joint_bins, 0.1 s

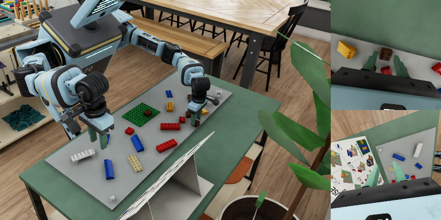R joints 141 40 -96 48 97 -107 -78, 620 -435 289, -2 0 -100, -100 7 2, 39. L joints 109 12 -79 47 76 -90 36, 667 140 41, 0 0 -100, 3 -100 0, 46. Torso joints 365. Base. Camera 1175 -880 938, -45 66 -60, 81 59 4

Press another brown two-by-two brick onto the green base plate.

128 128 128 128 128 128 128 90 127 128 128 128 127 129 128 94 128 128 128 128
